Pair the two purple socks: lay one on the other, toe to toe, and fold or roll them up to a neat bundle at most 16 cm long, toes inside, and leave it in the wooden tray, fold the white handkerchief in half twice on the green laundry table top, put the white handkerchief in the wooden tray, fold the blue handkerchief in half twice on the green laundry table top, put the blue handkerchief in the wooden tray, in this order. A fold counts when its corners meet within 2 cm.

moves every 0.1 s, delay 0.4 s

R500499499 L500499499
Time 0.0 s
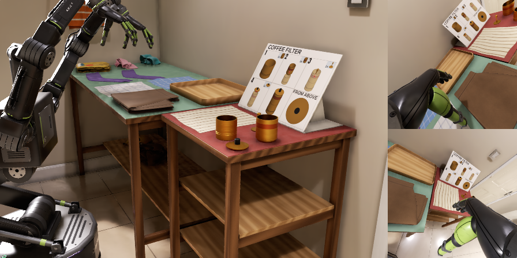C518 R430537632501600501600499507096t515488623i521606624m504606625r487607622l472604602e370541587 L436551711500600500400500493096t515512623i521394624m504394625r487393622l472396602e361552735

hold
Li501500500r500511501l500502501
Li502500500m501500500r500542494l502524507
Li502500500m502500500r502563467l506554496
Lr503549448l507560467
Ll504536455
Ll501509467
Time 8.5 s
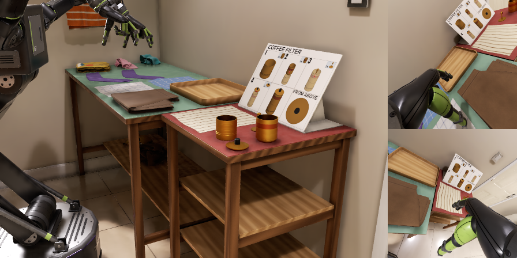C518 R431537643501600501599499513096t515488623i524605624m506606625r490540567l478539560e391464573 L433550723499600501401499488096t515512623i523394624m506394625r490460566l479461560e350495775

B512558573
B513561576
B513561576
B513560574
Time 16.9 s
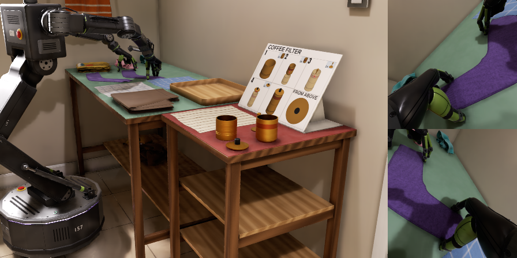C518 R438608839501600501535499594084t515498625i523596627m506598625r490540566l479539560e417532746 L391608889500600500404500471083t515502625i524404626m506404625r490460566l479461560e309538841

Rt500501500m500499500 Lt500499500i500504500m500502500r499500500l501500500
Rt500511500i500494500m500494500r500501498l500500499 Lt500491500i500505500m500506500r500500499l500500499
Rt501523498i499488499m500489499r500500497l500500497 Lt500503500i500501500m501500500r500500501l500500501
Rt502530495i499484499m499485498r500500497 Lt500496500i500505500m500505500
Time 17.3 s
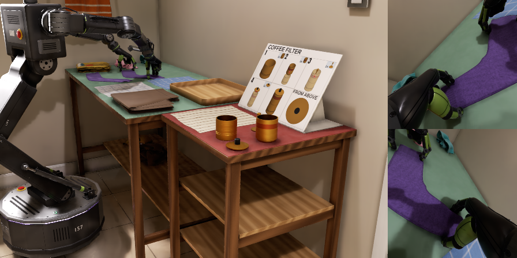C518 R438608839501600501535499594067t515507624i524587626m506590625r490540566l479539560e417532746 L391608889500600500404500471065t515492625i524412625m506413625r490460566l479461560e309538841

Rt502528494i499484498m499486498r500500497l501500497 Lt500490500i500512500m500512500
Rt501520494i499484498m500486498r500500497 Lt500489500
Rt501512496i499486497m500488498r500500497l501501498 Lt500490500i500513500m500512500
Rt500509498i499489498m500490499r500500497l500500498 Lt500490500i500507500l500500499
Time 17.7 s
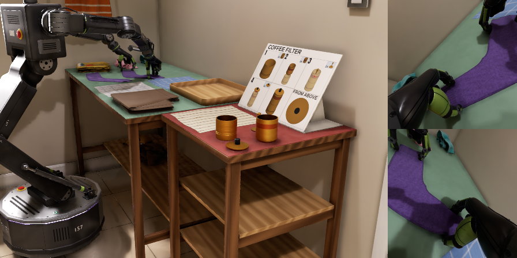C518 R438608838500600500535500594045t516521624i523580625m506581624r490540564l479539558e417532746 L391608889500600500404500471055t515487625i524417626m507417625r490460566l479461560e309538841

Rt500507499i500491499m500493499r500500497l500500498 Lt500496500i500507500m500505500
Rt501508498i500491499m500494499l500500498 Lt500495500m500504500
Rt501510496i499489497m500492498r500501498l500501498 Lt500494498i499505499m500504499r500500499
Rt501511496i499488497m500491498 Lt500495500i500506500m500505500
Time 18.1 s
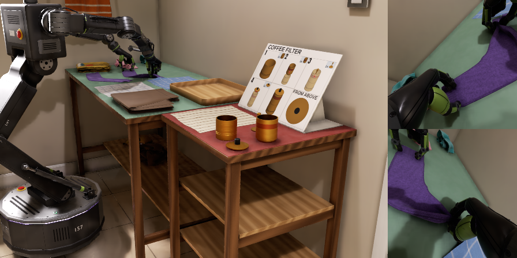C518 R438609839500600500535500594005t517545618i522564623m506565622r490540561l479540555e417532746 L391608889500600500404500471032t515477625i524430626m506430625r490460567l479461560e309538841

Rt501512495r499501499l500501499 Lt500496500i500506500m500505500
Rt501513494i498487496m499491496r499501499l500501499 Li500505500m500504500
Rt501515494i498487496m499490496 Lt499496500i500506500m500505500
Rr500501499 Lt499495500i500506500m500505500
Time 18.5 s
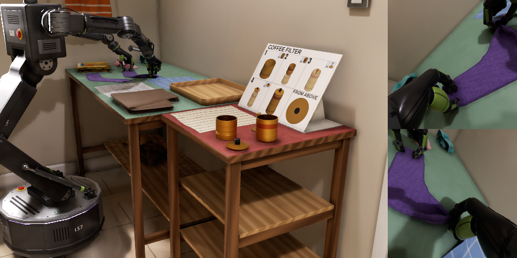C518 R438608839500600501535499594001t517545619i523562624m506561623r491540558l479540552e417532746 L391608889500600500404500471017t515469624i524437626m506437625r490460566l478461559e309538841

Rr500502499 Lt500495500i500505499m500505500
R497501498t501516493i498486495m500490496 L499498499t500495500i500503499m500505500
R492500500i498485495 L493497501t500497499i500503499m500501499
R486498503t501517492m499489495 L487495504t501487495i498507498m499506497r500499498l501500499
